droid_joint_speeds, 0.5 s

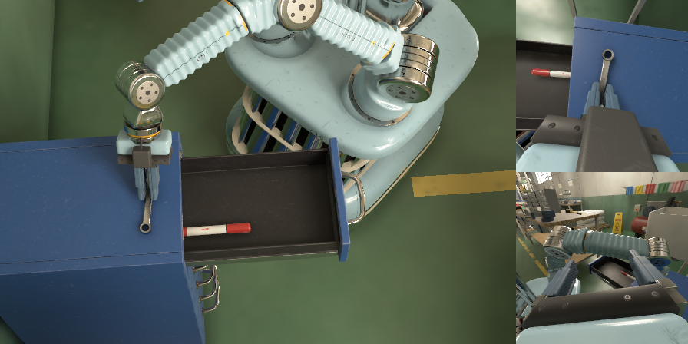R joints -26 -9 -35 102 57 92 73, 374 -175 365, 4 99 -12, 99 -2 15, 94. L joints 118 -60 120 66 3 65 59, 628 6 123, 40 33 -86, 64 -77 0, 12. Torso joints 164. Camera 1018 648 1584, -34 -31 -89, -66 75 -1

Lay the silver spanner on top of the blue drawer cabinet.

[0.00, 0.00, 0.00, 0.00, 0.00, 0.00, 0.00, 0.00, 0.00, 0.00, 0.00, 0.00, 0.00, 0.00, 0.00, 0.61, 0.000]
